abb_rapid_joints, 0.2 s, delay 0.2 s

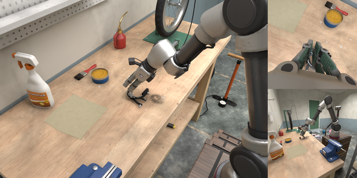R joints 113 19 131 -96 -21 -113, 128 -640 84, 16 -54 -82, -98 -21 -5, 11. Camera 763 -185 755, -62 -42 -67, -57 82 0
MoveAbsJ [113.0,19.0,130.8,-95.9,-21.3,-112.8], vmax, fine, tool0;
g_MoveTo 10.7;

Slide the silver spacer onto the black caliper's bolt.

MoveAbsJ [112.4,19.9,131.2,-91.9,-20.9,-116.4], vmax, fine, tool0;
g_MoveTo 0.0;
